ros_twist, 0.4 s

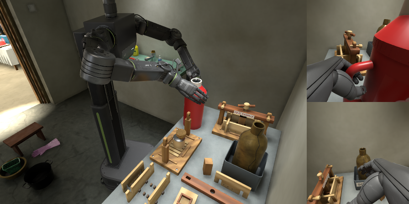R 534 -205 335, 47 55 -69, 76 -66 -1, 81, tips 13 -10 103, 18 88 104, 3 89 105, -11 90 102, -24 88 86. L 539 44 143, -18 -72 -67, -97 25 -1, 12, tips 13 -27 104, 18 -51 106, 3 -52 105, -10 -52 102, -24 -54 92. Base. Camera 546 -929 769, -25 79 -56, 96 27 -5

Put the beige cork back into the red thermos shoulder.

right_twist: {linear: {x: -0.068, y: -0.046, z: -0.202}, angular: {x: 0.01, y: -0.02, z: -0.52}}
right_gripper: {position: 0.081}
right_thumb: {thumb_x: 0.000, thumb_y: 0.000, thumb_z: 0.000}
right_index: {index_x: 0.000, index_y: 0.000, index_z: 0.000}
right_middle: {middle_x: 0.000, middle_y: 0.000, middle_z: 0.000}
right_ring: {ring_x: 0.000, ring_y: 0.000, ring_z: 0.000}
right_little: {little_x: 0.000, little_y: 0.000, little_z: 0.000}
left_twist: {linear: {x: 0.000, y: 0.000, z: 0.000}, angular: {x: 0.00, y: 0.00, z: 0.00}}
left_gripper: {position: 0.012}
left_thumb: {thumb_x: 0.000, thumb_y: 0.000, thumb_z: 0.000}
left_index: {index_x: 0.000, index_y: 0.000, index_z: 0.000}
left_middle: {middle_x: 0.000, middle_y: 0.000, middle_z: 0.000}
left_ring: {ring_x: 0.000, ring_y: 0.000, ring_z: 0.000}
left_little: {little_x: 0.000, little_y: 0.000, little_z: 0.000}
cmd_vel: {linear: {x: 0.000, y: 0.000}, angular: {z: 0.000}}
